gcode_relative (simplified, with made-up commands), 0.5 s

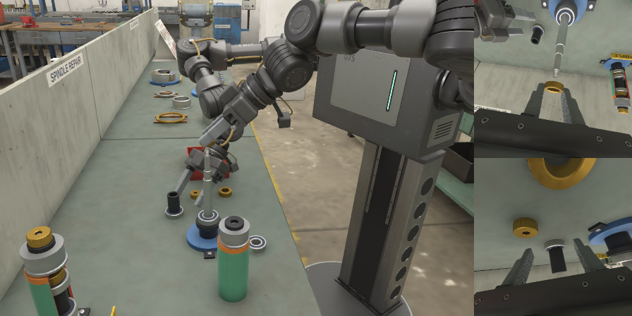R 575 -152 852, 68 18 -71, -26 97 0, 71. L 592 -12 1077, 55 -45 -70, 63 78 0, 30. Base. Camera 909 569 1353, -50 -75 -44, -84 55 2

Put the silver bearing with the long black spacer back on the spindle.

T1 G91 G1 X39.0 Y10.1 Z-12.3
T2 G91 G1 X0.0 Y0.1 Z-58.5 A0.0 B0.0 C0.0 S0.0
